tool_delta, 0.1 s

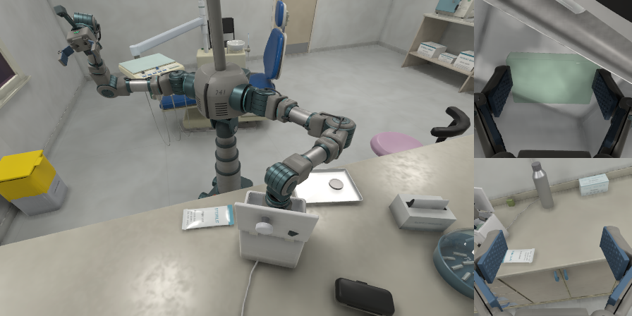R -514 234 750, 24 27 -93, -96 17 -20, 96. L 99 643 391, -1 100 1, -96 -1 -27, 84. Base. Camera 773, -2 67 74, 100 3 0

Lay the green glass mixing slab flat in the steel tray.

R500500499 L499501455500500500490 B500500500
